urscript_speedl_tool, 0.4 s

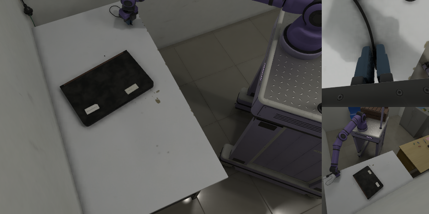R -198 1112 1144, -13 98 15, 73 -1 68, 9. Camera 1138, -1 88 47, 100 1 0

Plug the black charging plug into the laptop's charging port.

speedl(in_tool([-0.051, -0.029, -0.055, -0.13, 0.00, 0.62]), a=5)
rq_move(255)
